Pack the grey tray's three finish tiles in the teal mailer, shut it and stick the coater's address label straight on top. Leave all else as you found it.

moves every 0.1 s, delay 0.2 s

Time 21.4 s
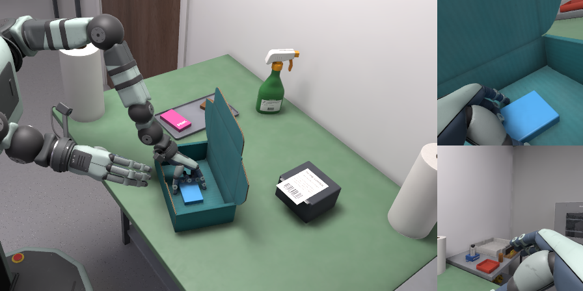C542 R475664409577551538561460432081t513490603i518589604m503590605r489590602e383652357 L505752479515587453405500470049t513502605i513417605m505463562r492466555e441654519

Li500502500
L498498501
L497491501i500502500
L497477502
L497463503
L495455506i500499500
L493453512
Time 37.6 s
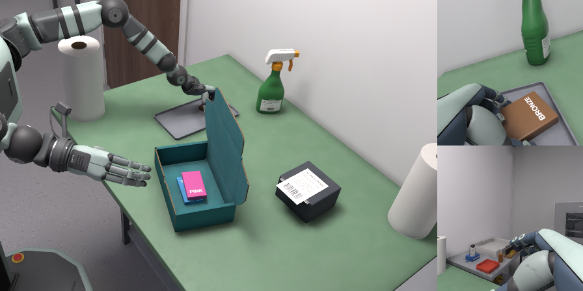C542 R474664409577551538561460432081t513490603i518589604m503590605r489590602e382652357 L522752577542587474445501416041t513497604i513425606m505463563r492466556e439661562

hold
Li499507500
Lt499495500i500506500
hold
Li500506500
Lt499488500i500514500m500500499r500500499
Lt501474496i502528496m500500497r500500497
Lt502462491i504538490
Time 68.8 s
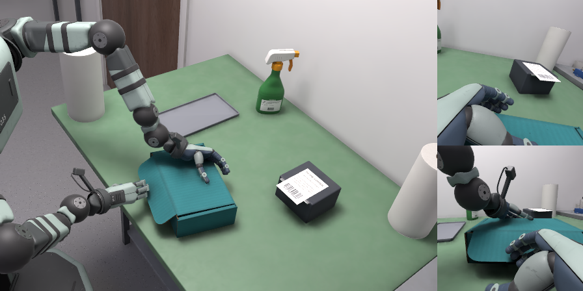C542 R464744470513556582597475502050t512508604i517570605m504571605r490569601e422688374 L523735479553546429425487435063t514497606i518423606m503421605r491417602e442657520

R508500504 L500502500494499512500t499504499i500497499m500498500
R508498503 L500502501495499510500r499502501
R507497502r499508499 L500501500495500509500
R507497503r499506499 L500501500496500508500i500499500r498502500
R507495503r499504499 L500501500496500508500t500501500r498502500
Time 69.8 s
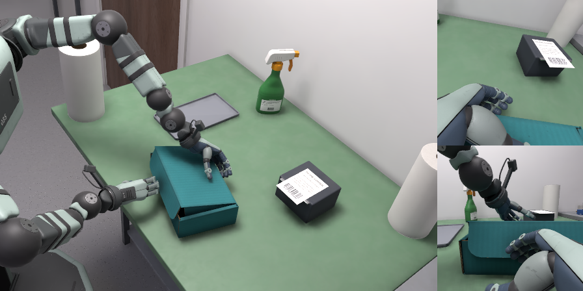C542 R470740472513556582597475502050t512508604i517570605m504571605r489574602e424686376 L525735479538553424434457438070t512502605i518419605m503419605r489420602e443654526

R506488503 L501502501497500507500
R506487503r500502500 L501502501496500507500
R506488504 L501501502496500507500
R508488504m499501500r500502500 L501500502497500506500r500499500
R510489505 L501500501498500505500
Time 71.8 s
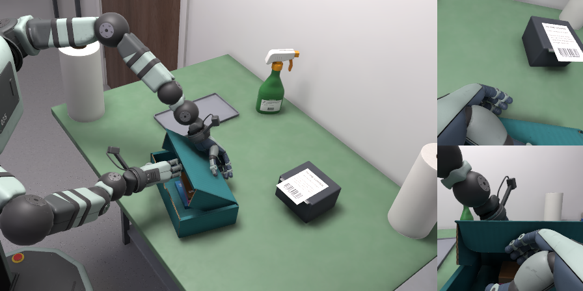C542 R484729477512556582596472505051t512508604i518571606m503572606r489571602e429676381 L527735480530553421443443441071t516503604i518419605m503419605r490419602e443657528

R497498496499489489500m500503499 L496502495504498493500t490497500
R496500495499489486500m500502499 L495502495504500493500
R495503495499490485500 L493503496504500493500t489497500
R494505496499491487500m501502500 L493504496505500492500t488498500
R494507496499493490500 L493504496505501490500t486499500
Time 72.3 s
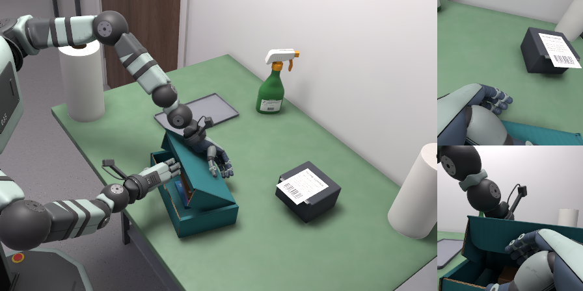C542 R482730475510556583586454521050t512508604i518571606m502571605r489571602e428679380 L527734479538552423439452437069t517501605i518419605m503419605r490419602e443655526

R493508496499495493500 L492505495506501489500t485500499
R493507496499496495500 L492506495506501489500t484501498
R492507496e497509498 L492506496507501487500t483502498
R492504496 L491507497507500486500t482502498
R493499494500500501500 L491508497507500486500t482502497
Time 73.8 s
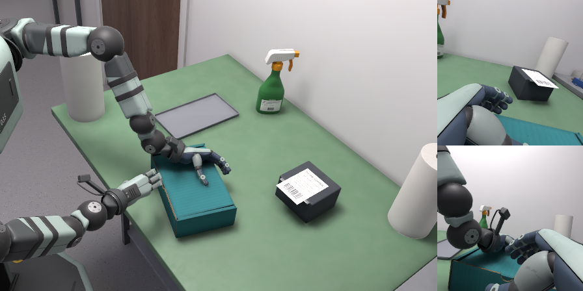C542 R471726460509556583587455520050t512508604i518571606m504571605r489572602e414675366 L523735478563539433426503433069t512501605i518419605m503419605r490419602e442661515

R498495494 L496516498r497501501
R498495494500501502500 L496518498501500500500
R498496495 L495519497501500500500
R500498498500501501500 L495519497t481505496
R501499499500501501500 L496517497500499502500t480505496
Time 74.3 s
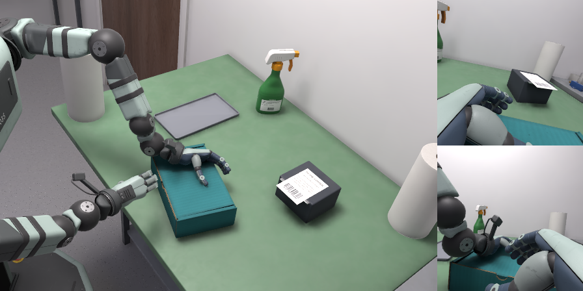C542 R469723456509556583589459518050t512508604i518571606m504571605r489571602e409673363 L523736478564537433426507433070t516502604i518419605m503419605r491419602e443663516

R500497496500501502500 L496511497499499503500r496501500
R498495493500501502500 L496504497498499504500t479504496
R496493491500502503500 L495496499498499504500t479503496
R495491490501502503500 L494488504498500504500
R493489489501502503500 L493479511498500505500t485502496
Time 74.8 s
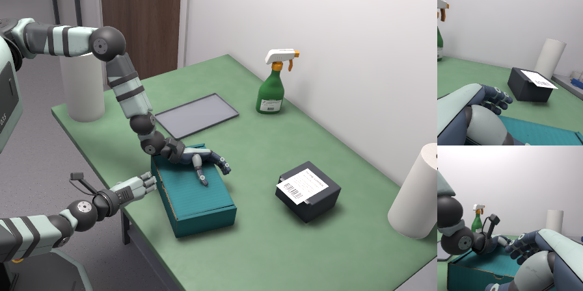C542 R469721453509556582591462515050t512508604i518571606m504571605r489571602e405672361 L523734477562540433426502433071t509503604i518419605m503419605r488419602e443660518

R492489490500503504500 L495474516498500505500t493500498r502500500
R493491493500502503500 L497477515498500503500t510498503
R496495496500501502500 L498486510499500502500t515498504
L499494505t514498503r501500500
L500498501t509498501
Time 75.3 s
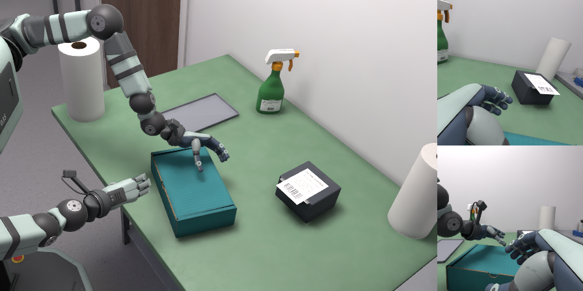C542 R466717448509556583594467511050t512508604i518571606m504571605r489571602e396671357 L521725483559543432426494433072t504504603i518419605m503419605r489419602e440648524

hold
hold
R498499501
hold
L498499502
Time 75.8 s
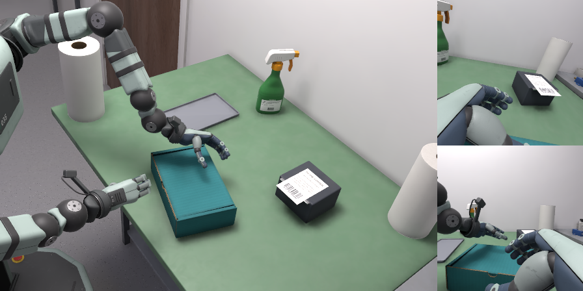C542 R466717448509556583594468511050t512508604i518571606m504571605r489571602e396671357 L521724483559543432426494433070t512502604i518419605m503419605r489419602e440648525

L497498502
hold
hold
hold
B500498502
B501491509
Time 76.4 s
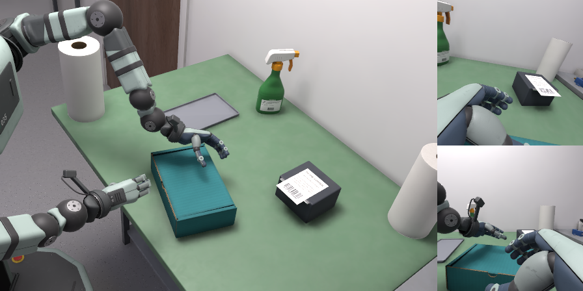C542 R466717448509556583594468511050t512508604i518571606m504571605r489571602e396671357 L521724483559543432426494433070t512502604i518419605m503419605r489419602e440647525

B502482519
B504472530
B505464538
B506456545
B507451551
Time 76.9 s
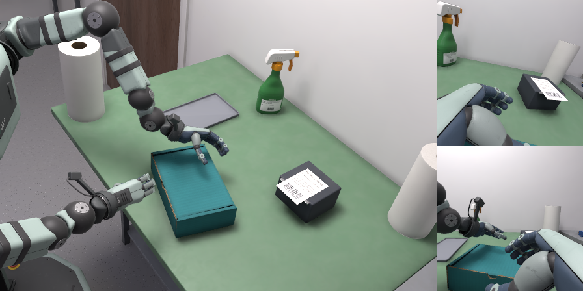C542 R471717446501556583592468521050t512508604i518571606m504571605r489571602e408671350 L521724487565543438433494426070t512502604i518419605m503419605r489419602e437647521

B509447557
B509444560
B509443561
B509444560
B509446557
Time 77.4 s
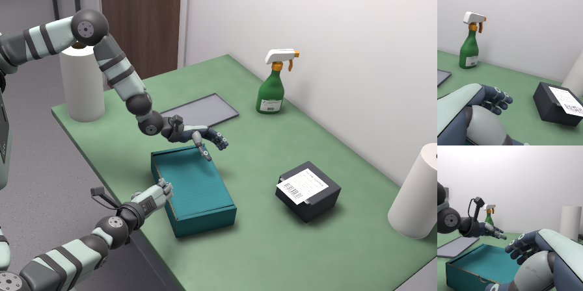C542 R481717443484556582586468539050t512508604i518571606m504571605r489571602e441671335 L522724493576543452450494414070t512502604i518419605m503419605r489419602e433647508

B508449553
B507455548
B506462541
B505470533
B503478523
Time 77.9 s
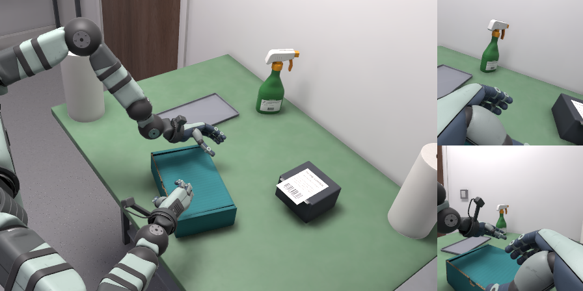C542 R492717442468556577576468556050t512508604i518571606m504571605r489571602e472671329 L522724499585543469468494405070t512502604i518419605m503419605r489419602e431647497

B501488513
hold
hold
hold
hold
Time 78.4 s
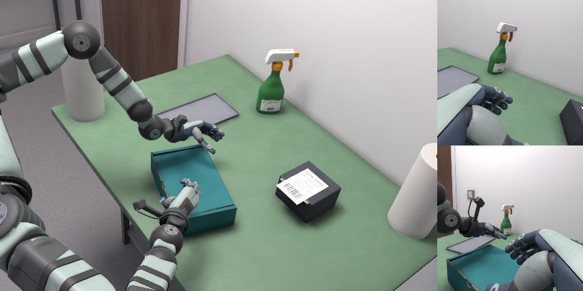C542 R493717442465556575574468558050t512508604i518571606m504571605r489571602e480671328 L521724501586543472472494404070t512502604i518419605m503419605r489419602e430647495

hold
hold
hold
hold
hold
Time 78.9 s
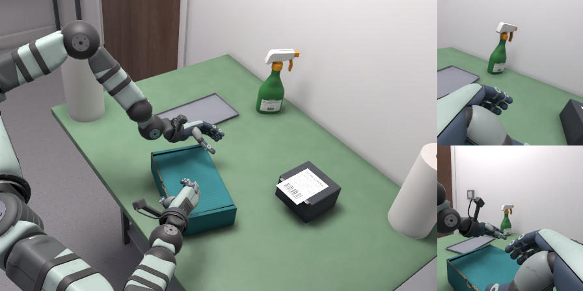C542 R493717442465556576575468558050t512508604i518571606m504571605r489571602e480671328 L521724501586543472471494404070t512502604i518419605m503419605r489419602e431647495

hold
R505498502499502497500t500504500i500499499m500497500r500497500 L491496503501501500500t500496500i500504500m500503500r500502500
R513497503498503494500t500506500i500495499m500494500r500495500 L482491506501503501500t500494500i500506500m500505500r500505500
R521496506497505491500i500492500m500495500r500495500 L470487510502506503500m500505500
R529495509495508487500t500505500i500495500m500495500r500495500 L460484514503508504500t500494500i500506500m500505500r500505500
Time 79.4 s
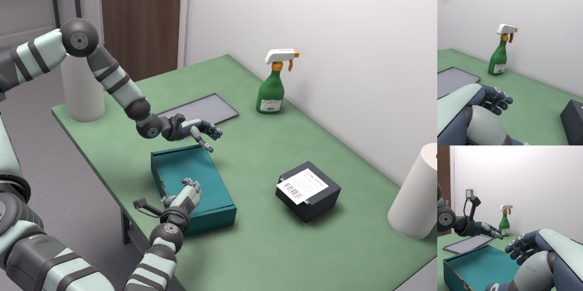C542 R498716443471559575574465557043t513512604i518568605m504567605r489567602e480670329 L516722502584545470468495405062t512498604i518424605m503423605r489422602e428644496

R533495510495509485500t500504500i500495500m500495500r500495500 L454486515504509504500t500494500i500506500m500505500r500505500
R535496510495509485500t500504500i500496500r500496500 L451491513504510505500t500495500i500506500m500505500r500505500
R536497510494509486500t500500501i499500500m499500500 L450497510504511506500t500495500i500505500m500505500r500505500
R537496509494510485500t500505500i499497500m500499500 L451502507504512506500t500495500i500505500m500505500r500505500
R536496509495510485500t500500501i500499500m500499500 L453508504505512505500t500495500i500505500m500505500r500505500
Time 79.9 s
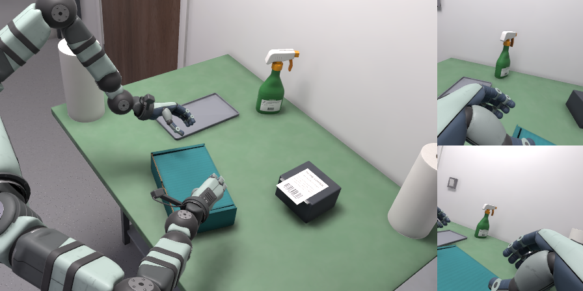C542 R516715447497570571572452550033t513516604i518562605m504562605r489562602e486666338 L493717509574555461454499411048t512491604i518431605m504429605r489429602e415630502

R535497509495509485500t500503500 L457512501504511505500t500496500i500505500m500505500r500505500
R535498509494509485500t500500499 L468513499503508504500t500496500i500505500m500505500r500505500
R535498508494510485500t500500499e509501524 L479510498502506503500t500496500i500505500m500505500r500505500e496507510
R535498507494510485500 L489506498t500496500i500505500m500505500r500505500e500504504
R534498506495510485500 L496502499501501500500t500496500i500505500m500505500r500505500
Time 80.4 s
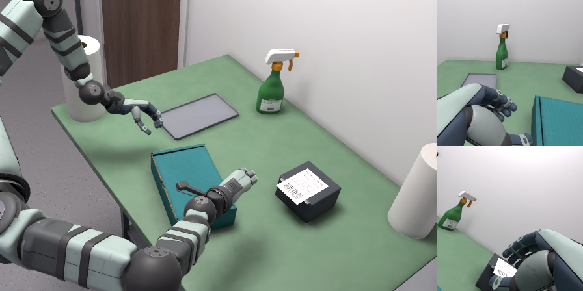C542 R540714452533574559564437543030t513518604i518560605m503561605r489562602e491664349 L473724510561564453439500421033t512484604i518440605m504438605r489437602e407631512

R533498506495509485500 Lt500496500i500505500m500505500r500505500
R531499505495508486500 L499499500t500496500i500505500m500505500r500505500
R523498504496507490500 Lt500496500i500505500m500505500r500505500
R514498503497505493500 Lt500496500i500505500m500505500r500505500
R506498501 Lt500496500i500505500m500505500r500505500
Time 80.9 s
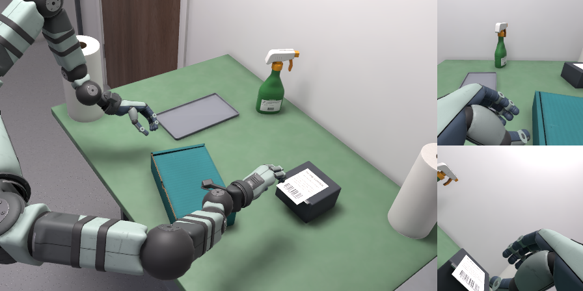C542 R557714454557568546554427541030t513518604i518560605m503561605r489562602e495665362 L473724510561564453439500421020t513479604i518447605m504445605r489445602e406631512

Lt500496500i500505500m500505500r500506500
Lt500496500i500505500m500505500r500506500
Lt500495500i500505500m500505500r500506500
Lt500495500i500505500m500505500r500506500
R499499500 Lt500495500i500505500m500505500r500505500
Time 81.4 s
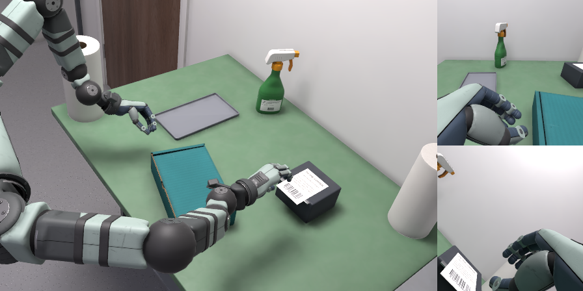C542 R558714454559567545553426541030t513518604i518560605m503561605r489562602e495665364 L473724510561564453439500421008t513473604i518454606m504452605r489452602e406631512

R499498499 L499500500t500495500m500505500
L499500499t500495500
L499500499t500495500
Lt500498499i500502499
Lt500494498i499504499m500502499
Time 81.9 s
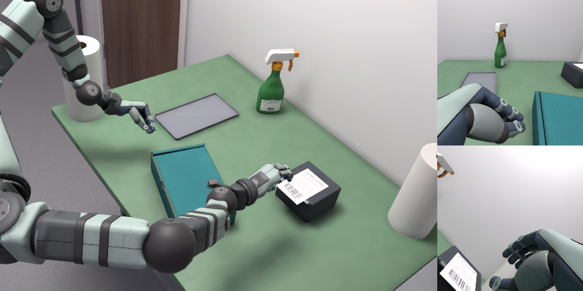C542 R558713454559567545553426541030t513518604i518560605m503561605r489562602e495665364 L473725510561564453439500421000t513467605i518457606m504458606r489457602e407631512

Lt501488495i499508497m500503498
R500502500t500498500i500502500m500502500r500501500 Lt500495499i500503499m500501499
R501508502 Li500503499
R503518504 Lt501497499
R505527507
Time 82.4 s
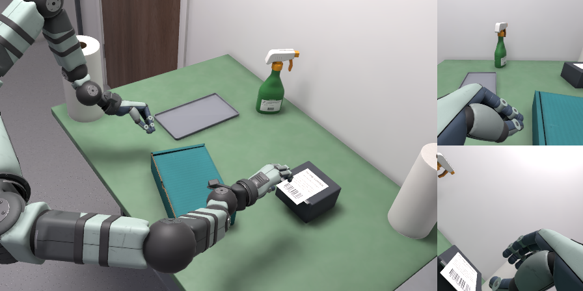C542 R559716455559567545553426541033t513516604i518562605m503563605r489562602e495666365 L473725510561564453439500421000t512465604i518458606m504459605r489457602e407632512

R507531509
R508531509
R508525508
R508516508
R508508508e499517513
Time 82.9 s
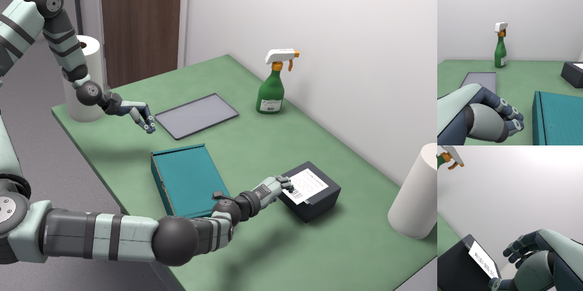C542 R563731459559567545554426541034t512516604i518562605m503563605r489563602e496676375 L473725510561564453439500421000t512465604i518458606m504459605r489457602e407632512

R508504507e499515511
R509503507e498510514
R510501508
R509500508
R508500507
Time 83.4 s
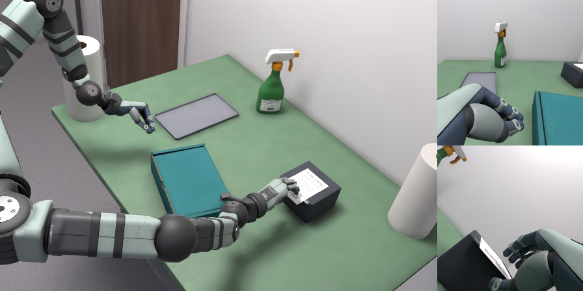C542 R570734464559567545553426541034t512516604i518562605m503563605r489563602e496682382 L473725510561564453439500421000t512465604i518458606m504459605r489457602e407632512

R506499505
hold
hold
R498499499t500501500i500499500m500498500r500498500
Rt500504500i500495500m500495500r500494500
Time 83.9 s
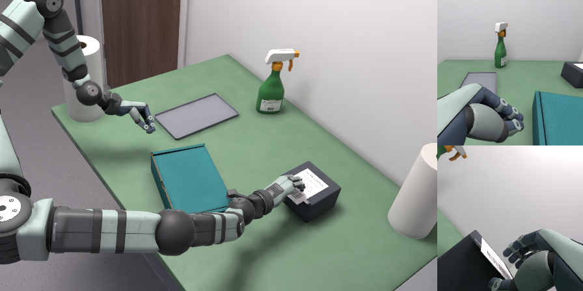C542 R572735466559567545553426541034t512516604i518562605m503563605r489563602e495684385 L473725510561564453439500421000t512465604i518458606m504459605r489457602e407631512

hold
Rt500504500i500495500m500495500r500494500
Rt500503500i500495500m500495500r500494500
Rt500503500i500495500m500495500r500494500
Rt500503500i500495500m500495500r500494500
Rt500503500i500495500m500495500r500494500
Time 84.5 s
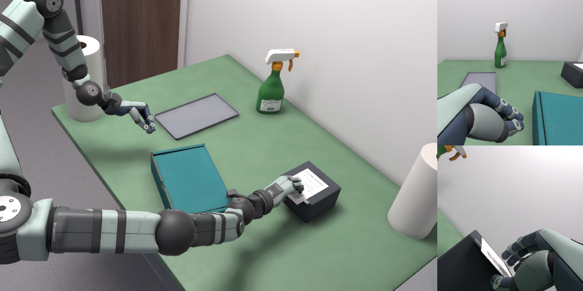C542 R572735466559567545553426541022t513521604i518555605m504556605r489554603e495684385 L473725510561564453439500421000t512465604i518458606m504459605r489457602e407631512

Rt500503500i500495500m500495500r500494500
Rt500503500i500495500m500495500r500494500
Rt500504500i500495500m500495500r500495499
Ri500495500m500495500
Rt500504500i500494500m500495500
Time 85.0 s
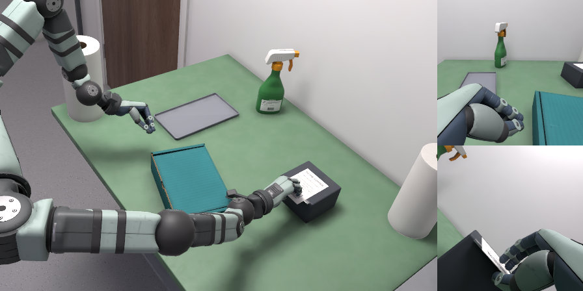C542 R572735466559567545553426541010t513525604i518547606m504547605r489544602e495684385 L473725510561564453439500421000t512465604i518458606m504459605r489457602e407631512

Rt500504501m500496500r500499500
Rt500505500i500499499m500499499
Rt500503499i499497499m500498499r500498500
Rt501507497i499495498m500497498r500496500
hold
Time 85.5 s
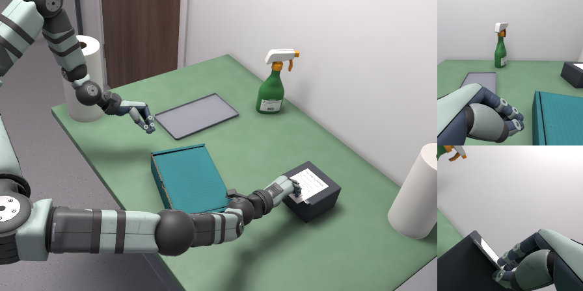C542 R572734466559567545553426541005t513527605i518544606m503545606r489542602e495684385 L473724510561564453439500421000t512465604i518458606m504459605r489457602e407632512

Rr500499500
Ri500498499r501498499
Rt500506499m500499500
hold
Rr500499499
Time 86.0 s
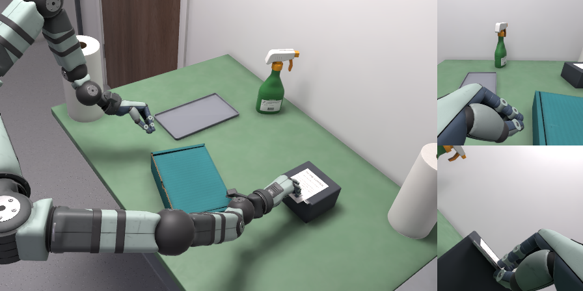C542 R572734466559567545553426541002t513528604i517541605m503543605r489540602e495684385 L473725510561564453439500421000t512465604i518458606m504459605r489457602e407632512

hold
hold
R498496498
R497491498
R494486495
R489482491
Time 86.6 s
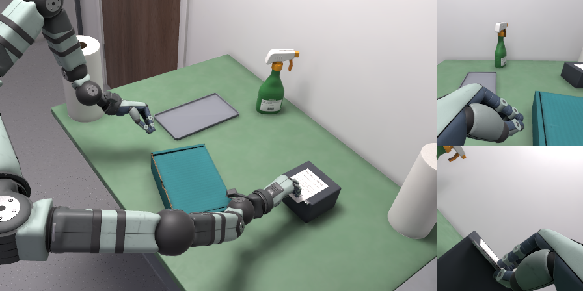C542 R572733466559567545553426541000t513529604i517541605m503543605r489540602e495683384 L473725510561564453439500421000t512465604i518458606m504459605r489457602e407632512

R483479486 L498498498500500500500
R480478485500499500500 L498499499
R477479486501496500500i500501500
R475480489501493499500m500499499e500486473
R474481493501488499500
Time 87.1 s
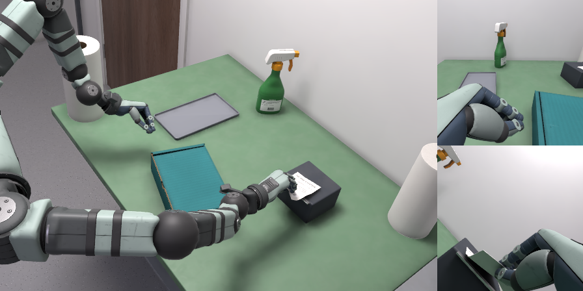C542 R565723460559567545553426541000t512530604i517539604m503542605r489539601e496671373 L473724510561564453439500421000t512465604i518458606m504459605r489457602e407631512

R473481496502484500500
R472482497503482500500
R472482498503482499500 L498499499
R473484499503482499500
R473487500503482500500
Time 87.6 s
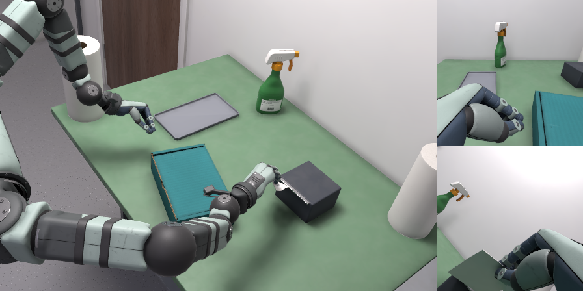C542 R550713458545564562540424551000t512530604i517539604m503542605r489539601e494666360 L473725510561564453439500421000t512465604i518458606m504459605r489457602e407631512

R474490501502482500500 Li500503499
R474493503502483499500
R474495503503483499500
R474497504503482499500 Li499503499
R475500505502482499500
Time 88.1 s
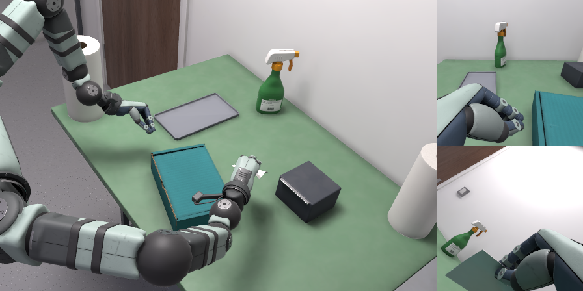C542 R535707460523561576521420557000t512530604i517539604m503542605r489539601e493665357 L473725510561564453439500421000t512465604i518458606m504459605r489457602e407631512

R474503506502482500500
R474504507503482500500
R475505507503482499500
R475506508502483499500
R475506508502483499500 Lt501497499
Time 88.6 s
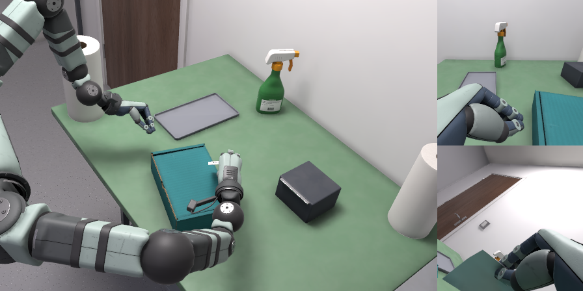C542 R520709464494556583498417556000t512530604i517539604m503542605r489539601e495669362 L473725510561564453439500421000t512465604i518458606m504459605r489457602e407631512

R476505507502484500500
R479505506502486500500
R485503504502490500500
R490501502501494500500
R495500501t500505498 Li500502499
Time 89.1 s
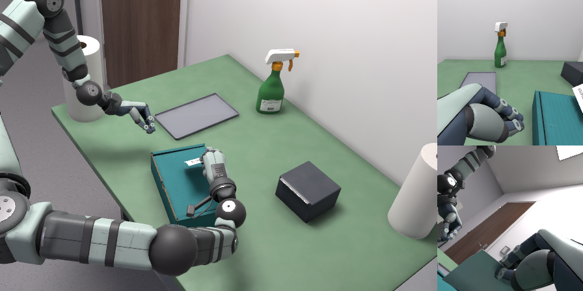C542 R509712467473553580483415551000t512530604i517539604m503542604r489539601e496676370 L473725510561564453439500421000t512466604i518458605m504459605r489457602e407631512

hold
hold
hold
R498506499500498500500 L501500494t501496499
R498513499500497500500 L503500489501500501500
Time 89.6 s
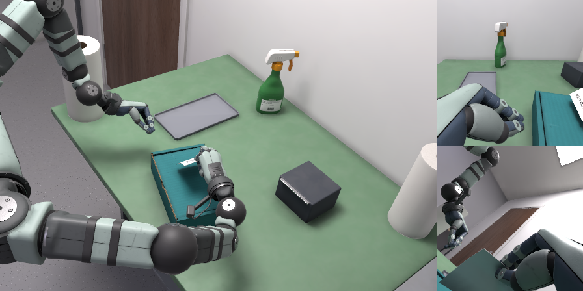C542 R507712468470553580482415550000t512530604i517539605m503542604r489539601e496677371 L473725510561564453439500421000t512466604i518459605m504459605r489457602e407631512

R498517498500497500500 L505500485t500497499
R498519497500497499500 L506499485501500501500
R499518497 L507500486501500502500
R500515496500499500500 L508500488501500502500
R500513494 L509500490501501501500
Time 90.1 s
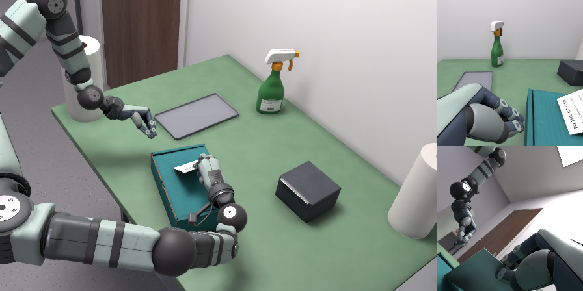C542 R507720467466553578479415549000t512530604i517540605m503542604r489539601e495686374 L476725504560566454439500421000t512467604i518460605m504459605r489457602e412629506

R500513493 L509500491501501501500i500499500
R501513494 L508500493501500502500
R500512494 L508499493501500501500
R500510494 L507500494501500501500
R500509495 L506500495501500501500t501497498i501499500
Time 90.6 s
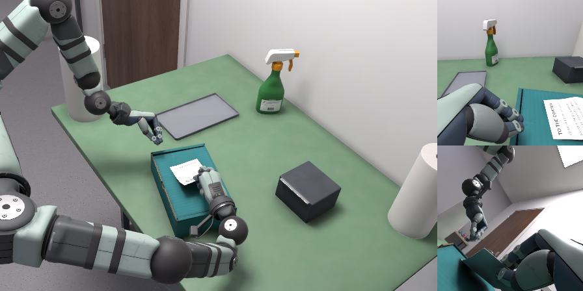C542 R508728464466553578479415548000t512530604i517540605m503542604r489539601e494694375 L481725499558568455439500421000t511467604i518460605m504459605r489457602e416628498

R500508495 L506499495501501501500
R499507496 L505499495
R499504498 L503500497501500500500i500499500
L500500499
hold
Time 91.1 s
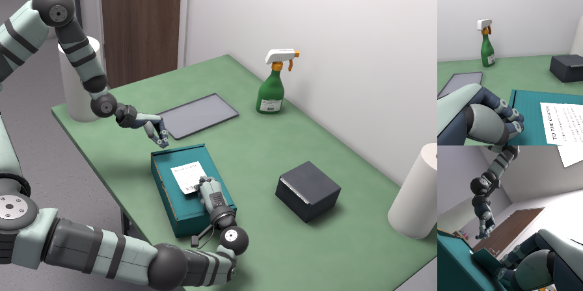C542 R509733461466553578479415548000t512530604i517540605m503542604r489540602e492699375 L485725495556570456438500422000t512467603i518460605m504459605r489457602e418628494

hold
hold
hold
R497498500
Rt501504499
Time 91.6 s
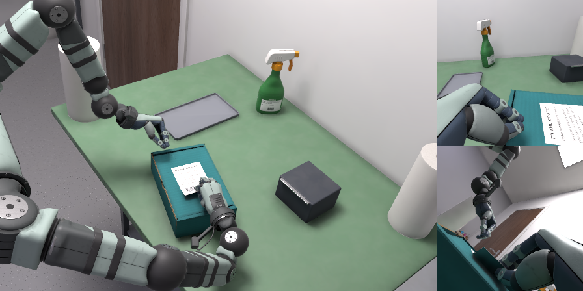C542 R509733461466553578479415548000t512530604i517540605m503542604r489540602e492699375 L485725496556570456438500422000t512467603i518460605m504459605r489457602e418628494

hold
hold
L505500495500500501500
R496499499500501500500 L513500489501501502500
R496499499500502500500 L521500483503501503500
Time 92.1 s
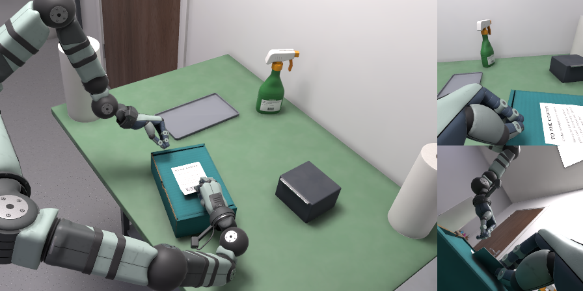C542 R509733461466553578479415548000t512530604i517540605m503542604r489540602e492698375 L486725495556570456438500422000t512467603i518460605m504459605r489457602e419628493

R496499499500502500500 L525501480503501503500
R496499499 L523504482502501502500
L519507485e511512492
Rt501505499i500499500m500498500 L515509488500500501500e509514501
L513511491e510515503
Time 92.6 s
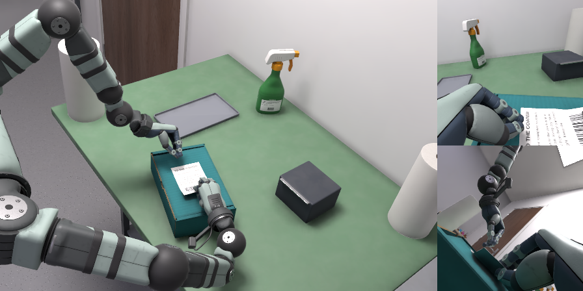C542 R508733461468553579480415549000t512530604i517540605m503542604r489540602e493696373 L499727485552574457437500423000t512467603i518460605m504459605r489457602e425630483

R497498500 L510511493e510515503
R497498500r501498499 L506511494e508515505
R497497500 L502510497e506513508
Rt501504499m500499500 L499511498r500498501e505513510
Rt501501500i500499500r500499500 L497511498
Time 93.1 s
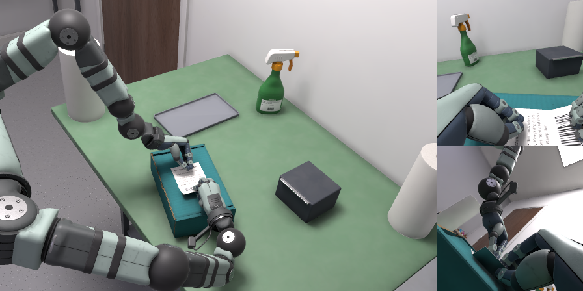C542 R508733461468553579480415549000t512530604i517541605m503541605r489541602e493696373 L504732482552574458437500422000t512467603i518460605m504459605r490461600e428636485

Rt501500500i500501500m500501500r499500500
R499499499t501499500r499501500
Rt501499500i500502501m500502500r500502500
R499498500500501500500t501499500i500503501m500502500
Rt501497500i500506501m500504500r500504500
